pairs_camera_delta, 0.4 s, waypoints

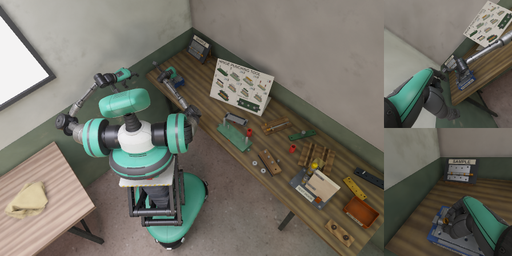R -178 -391 1874, -32 3 95, 76 -59 28, 5, tips 14 32 124, 16 61 125, 6 44 67, -10 41 60, -22 40 54. L -359 -282 1574, 23 18 96, -69 73 3, 54, tips 15 1 124, 15 -93 125, 6 -44 74, -10 -40 66, -21 -39 59. Base. Camera 1402, -11 -53 -84

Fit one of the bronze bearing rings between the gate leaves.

R: position x=+0 y=+2 z=+6 grip=-5 thumb thumb_x=+1 thumb_y=+6 thumb_z=-1 index index_x=+1 index_y=-5 index_z=-2 middle middle_x=+0 middle_y=+0 middle_z=+0 ring ring_x=+0 ring_y=+0 ring_z=+0 little little_x=+0 little_y=+0 little_z=+0 | L: position x=+0 y=+0 z=+0 grip=-1 thumb thumb_x=+0 thumb_y=+0 thumb_z=+0 middle middle_x=+0 middle_y=+0 middle_z=+0 ring ring_x=+0 ring_y=+0 ring_z=+0 little little_x=+0 little_y=+0 little_z=+0 | base forward=+0 left=+0 turn_left=+0.0
